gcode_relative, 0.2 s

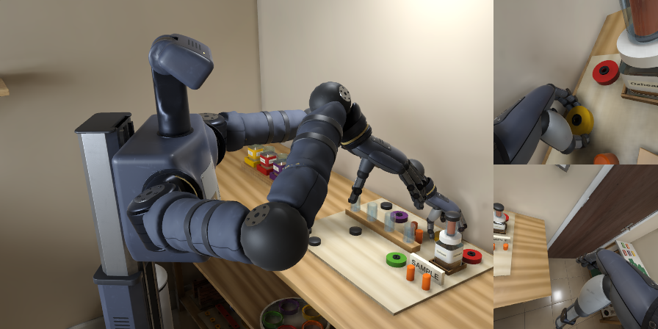R 486 -149 390, 0 0 -100, 100 0 0, 96, tips 15 -12 123, 21 106 124, 4 106 125, -13 107 122, -28 104 102. L 729 342 23, 0 0 -100, -100 8 0, 47, tips 15 -14 124, 24 -77 125, 6 -77 125, -10 -40 62, -21 -40 56. Base. Camera 360 -1087 857, -13 91 -39, 99 12 -5

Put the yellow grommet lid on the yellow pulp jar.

T2 G91 G1 X-0.5 Y0.4 Z11.5 A0.0 B0.0 C0.0 S32.5
T2 M100 (thumb) 0.3 -1.5 -0.7
T2 M100 (index) -0.4 1.2 -0.2
T2 M100 (middle) 0.3 1.7 -0.2
T2 M100 (ring) 0.0 0.1 -1.0
T2 M100 (little) -0.2 0.0 -1.1
